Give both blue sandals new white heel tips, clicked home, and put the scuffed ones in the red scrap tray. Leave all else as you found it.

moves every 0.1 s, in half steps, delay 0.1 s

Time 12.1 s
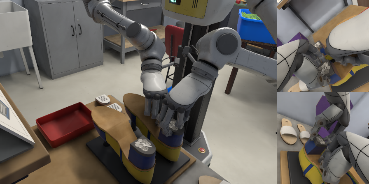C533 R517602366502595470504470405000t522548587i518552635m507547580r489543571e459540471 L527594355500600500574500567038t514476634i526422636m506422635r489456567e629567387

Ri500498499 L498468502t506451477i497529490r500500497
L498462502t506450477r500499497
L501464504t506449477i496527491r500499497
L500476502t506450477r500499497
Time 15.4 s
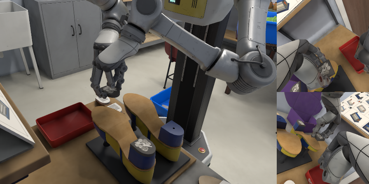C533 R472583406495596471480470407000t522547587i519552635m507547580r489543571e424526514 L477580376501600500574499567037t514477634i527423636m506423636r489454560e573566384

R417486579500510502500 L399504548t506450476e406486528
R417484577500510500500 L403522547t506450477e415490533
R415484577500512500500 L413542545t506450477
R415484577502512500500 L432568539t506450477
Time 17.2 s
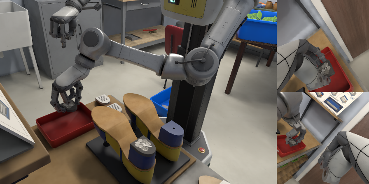C533 R430576444488596473463470412000t522547587i519552635m507547580r489543571e420510560 L445610394500600499574500567037t514477634i527423636m506423636r489454560e552572401

Lt506450477i495529490
Lt506450477
Lt506450477
L502504500t505450477
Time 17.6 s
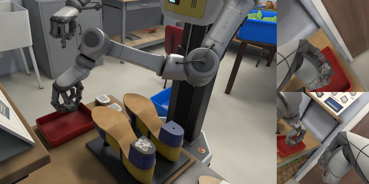C533 R430576443488596473463470412000t522547587i519552635m507547580r489543571e420510560 L445610394500600500574500567038t514477634i523423636m505423635r489454560e552573401

L502518500t505450477i499529491
L502532500t505450477
L502542500t505450477i498529490
L502540500t502470491i498516496m501515495
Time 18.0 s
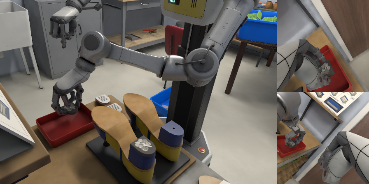C533 R430576443488596473463470412000t522547587i519552635m507547580r489543571e420510560 L445614394500600500574500567038t514477634i525423636m505423636r489454560e553574402

L502530500t500497500i499502500m500502500
L502518500t500501500i500499500m499500500
R504498501 L504508499m499499500
Lt500499500i499499500
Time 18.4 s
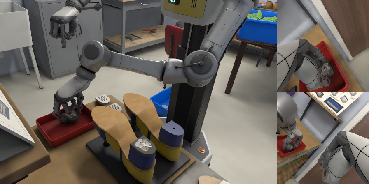C533 R430576443488596473463470412000t522547587i519552635m507547580r489543571e420510560 L445621393500600500574500567042t514480634i524421636m505422636r489454560e553576404

Lt500500499i500499500m500499500
Lt500503499i500496499m500496499
Lt499506499i501492499m501492499r500502505
Lt499508500i501490499m502490499
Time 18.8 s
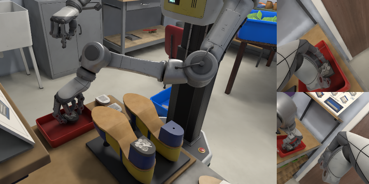C533 R430576444488596473463470412000t522547587i519552635m507547580r489543571e420510560 L445621393500600500574500567046t513481633i524418635m505419636r489454560e553576404

Lt499504500i501494500m502494500r500500507
L502488502i501499500m501499500r500501506
L502470502t500499500i500502500r500501505
L513448504r500502504
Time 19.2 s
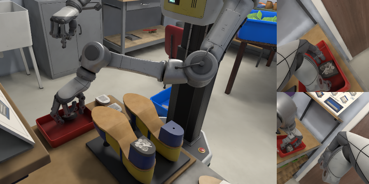C533 R430576444488596473463470412000t522547587i519552635m507547580r489543571e420510560 L445621393500600500574500567059t513486633i525411635m506412635r489455567e553576404

L528432509t500499501e512488475
L554442518i500501500r500500501e532500476
L581468529502500500500e556518483
L601492536e574532492
